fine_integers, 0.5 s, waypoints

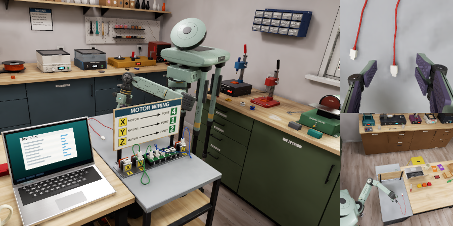R 700 -88 79, 27 -3 -96, -96 -11 -26, 67. Base. Camera 1693 912 704, -78 -50 -38, -57 82 9
70037,-8791,7930,-22013,19838,-3304,6741,0,0,0

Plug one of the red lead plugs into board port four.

72460,-6786,3212,-22535,20065,1943,2959,11,6,1
